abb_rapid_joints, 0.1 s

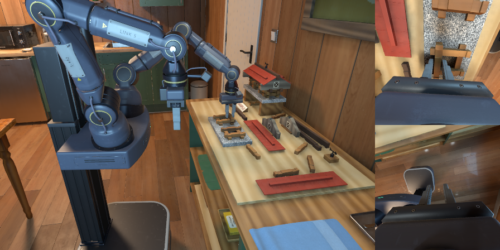R joints -5 -7 -14 113 -22 72 -2, 320 -330 283, 0 0 -100, 0 -100 0, 29. L joints 1 55 3 74 -28 55 -65, 582 199 67, 0 0 -100, -99 -13 0, 22. Torso joints 539. Base. Camera 345 -1008 610, 1 90 -44, 100 -2 -1
T_ROB_R: MoveAbsJ [-5.2,-6.6,-14.0,112.9,-22.4,71.5,-2.0], vmax, fine, tool0;
T_ROB_R: g_MoveTo 29.1;
T_ROB_L: MoveAbsJ [1.4,54.7,2.9,73.9,-27.7,54.7,-65.3], vmax, fine, tool0;
T_ROB_L: g_MoveTo 21.9;
Set_torso [539.0];
Set_base [0.0,0.0,0.0];

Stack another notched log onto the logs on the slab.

T_ROB_L: MoveAbsJ [1.4,54.8,2.8,73.8,-27.7,54.7,-65.1], vmax, fine, tool0;
T_ROB_L: g_MoveTo 29.1;
